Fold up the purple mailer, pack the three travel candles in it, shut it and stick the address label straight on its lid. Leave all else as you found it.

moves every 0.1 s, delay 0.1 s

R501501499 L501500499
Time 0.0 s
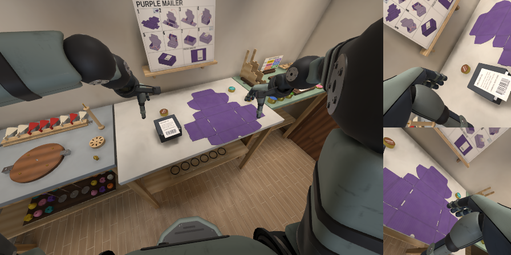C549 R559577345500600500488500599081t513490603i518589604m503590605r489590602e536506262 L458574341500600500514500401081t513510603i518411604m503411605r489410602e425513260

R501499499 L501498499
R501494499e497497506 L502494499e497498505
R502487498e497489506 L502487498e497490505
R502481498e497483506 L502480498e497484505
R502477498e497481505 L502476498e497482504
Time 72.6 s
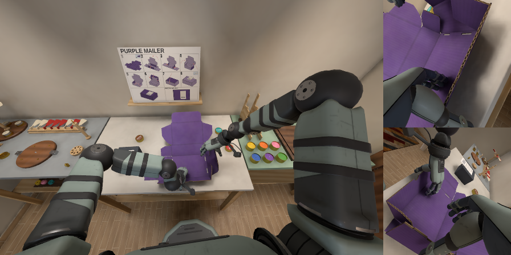C548 R526644333507600499400507504081t514491604i516588605m503584606r490582603e566535305 L489676312496599488476487404080t513507604i518415605m503414605r490414602e427590298

Rr500508499
Rm500502500
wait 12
Ri500503499
hold
hold
hold
hold
Lm504495502
hold
hold
hold
hold
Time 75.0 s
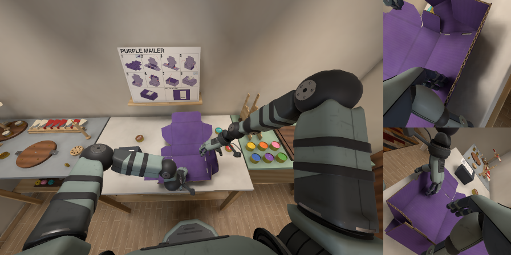C548 R526644333507600499400507504081t513489603i518588605m503590605r490590602e566535305 L489676312496599488476488404080t513507604i518415605m504414606r490414602e427590298

hold
hold
hold
Lm503494501
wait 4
R499498497501508502500t500507502i500499501m500499500r500498500 L500494493
R498495494502515503500t500508502i500495501m500495500r500495500 L499478490m503495500
R498493491502519504500 L497465493m500500499
R498492489502519504500t500503500i500496500m500495500r500496500 L493460494498501500500m498504499e492473501
R497492488502519505500t500502500i500499500m500499500r500496500 L486461496500503500500m497504499e482474497
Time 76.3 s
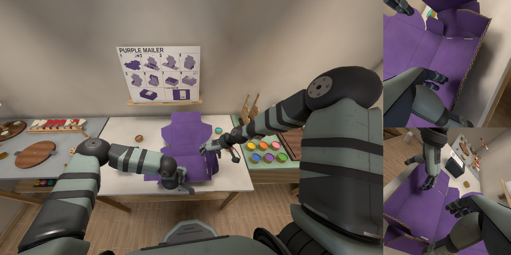C548 R524642329502600501404501528074t513497605i518582606m503585605r490585602e569532300 L487664308495599484475483405081t513507604i518415605m505411605r490414602e426581298

R496493489502519504500t500512501i500495501m500497500 L480466499500505499500m498503500e471478490
R495496490501519503500t500499500i500500499r500499500 L476477503501509498500
R493497491500519503500i500501499 L474487505502512498500
R491498489500520502500t500494499 L474494505503514498500
R490500488499519501500i500501500 L475498505503514497500
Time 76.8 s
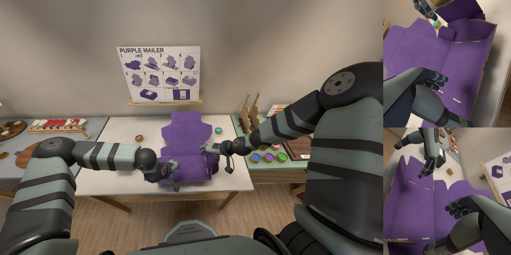C548 R522639325496600503420495560072t513498605i518581605m503582605r490583602e570529298 L476653310495599487459487410080t513507604i518415605m503414605r490414602e406575290

R489504487497519499500 L476500505502514497500
R487506487496519498500 L476500506503514498500
R484509486495518497500 L476499506503514498500
R483511486493518496500 L476500506503514497500
R482512486492518496500 L477500506503514497500
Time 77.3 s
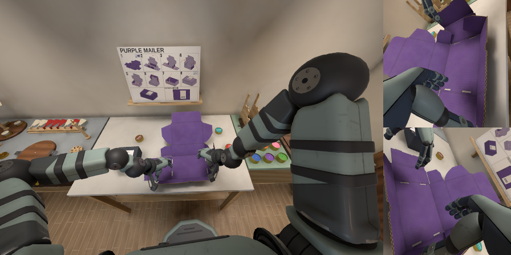C548 R515643318501600495443504582073t513497604i518582605m503582605r490583602e549526298 L464653313498600492437493422080t513507604i518415605m503414605r490414602e389577273

R483512486493518496500 L477499506503514498500
R484515486493518496500e451509493 L478499506503514498500
R485520486493517496500e466518503 L478499506503514498500
R488532488494514497500e484534519 L478500506503514498500e491503484
R492542490496510498500e497549530 L478500506503514497500
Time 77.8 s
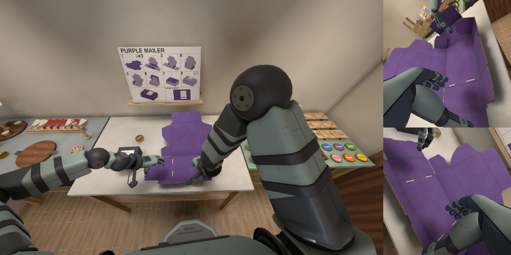C548 R507653312505598482470518594073t513497604i518582605m503582605r490583602e528534299 L452653317501600498420500440080t513507604i518415605m503414605r490414602e383577263

R497543494498505499500e506552531 L478500506502514497500
R500537497e506545523 L478499506502514498500
R502529499e502533513 L478499505503513498500
R502522499 L478499505503513498500
R500518499500500500500 L477499506503514498500
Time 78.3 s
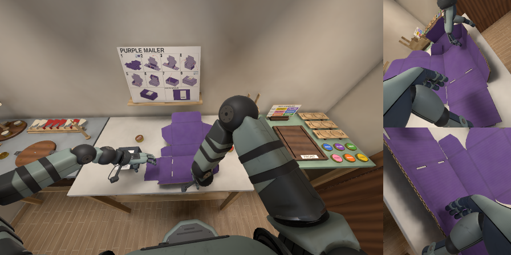C548 R506670310505598480475521595073t513497604i518582605m503582605r490583602e529552308 L441653319506600501409506459080t513507604i518415605m503414605r490414602e381577259

R500517500 L479499506502513498500
R501511500 L487499503501508499500
hold
R502504498 L501500500
Rm500503501 L502500500500500500500
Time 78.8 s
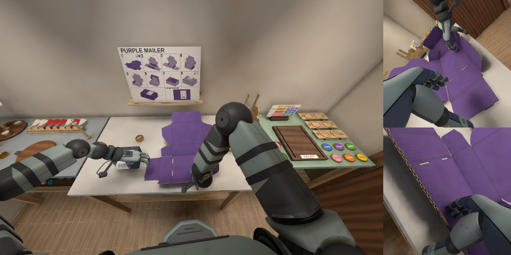C548 R506675311505598482475519595071t513497604i518581605m503580605r490583602e528558310 L434652322508600503404509474080t513507604i518415605m503414605r490414602e382576261

Ri500502500
Lt500499501
Rm500504501 Lt514491502i501494498m500498500
Lt539468497i502485494m500486498r499493499
Rm500505500 Lt548445482i503473484m500470491r498482494
Ri500503499 Lt531430465i503475482m500464483r497476489
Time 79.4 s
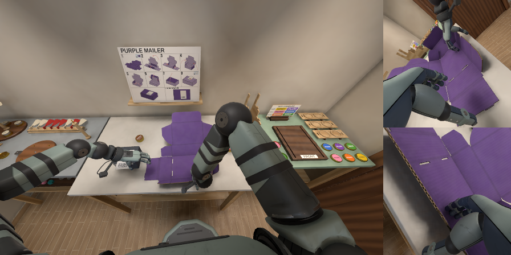C548 R506675311505598482475519595071t513497604i518581606m504580605r490583602e528558310 L434652322509600503404509474076t530497606i519408603m503410605r490412602e382576261

Lt497434461i503483485m501478488r496473482
Rm500506501 Lt483457473i502491491m501489491
Lt485480487m500494494
Ri499503500 Lt492493495i500496496m500495495r500497497
Rm499507501 L500501503500499501500t496498500i500495494
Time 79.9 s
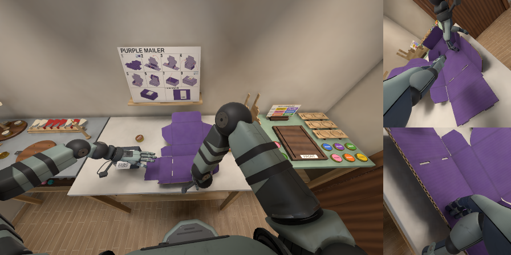C548 R506675311505598482475519595072t513497604i518582605m504580605r490583602e528558310 L434652322509600503404509474023t551415563i522385587m504374589r485380583e382576261

R502506498 L498508517498494504500
R502508499 L495516532497489507500
R502508499i500500499m500508501 L493520541496487509500t499500500
L492521543496486509500
Rm500509501 L493521542496486509500i501498497
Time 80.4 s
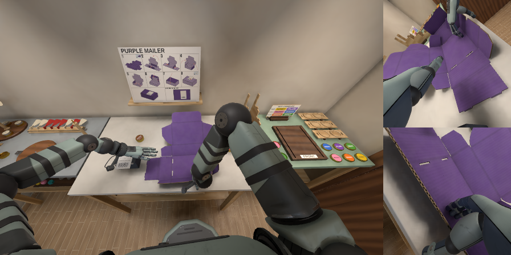C548 R506675312505598483474518595072t513497604i517583605m503579605r490583602e528559311 L431658333500600500408500462024t547413563i522382584m504371586r485378582e387577271

Rm500511501 L493522539496487509500
Ri500500501 L496524528498491507500
Rm500512501 L501526517499495504500e521519516
Rm499513500 L507524508
Rm499513500 L513518504
